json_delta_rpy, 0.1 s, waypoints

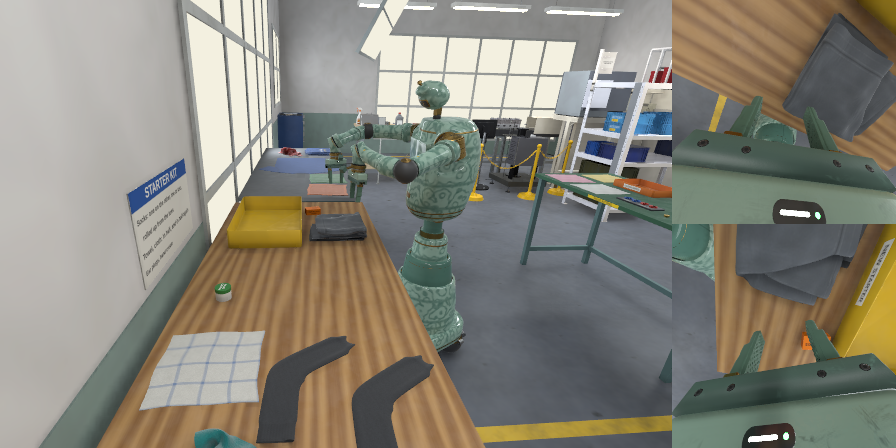R 508 -188 1021, -2 11 -99, 89 45 3, 59. L 449 182 1038, 7 3 -100, 28 -96 -1, 58. Base. Camera 665 1755 1518, -8 -93 -36, -100 7 2

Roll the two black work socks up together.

{"right": {"position": {"x": -4.4, "y": -1.0, "z": 2.6}, "rotation": {"roll": -2.0, "pitch": -0.6, "yaw": 2.3}}, "left": {"position": {"x": 4.1, "y": 8.1, "z": -2.0}, "rotation": {"roll": -0.1, "pitch": 0.1, "yaw": 1.7}}, "base": {"forward": 0.0, "left": -0.5, "turn_left": 0.0}}
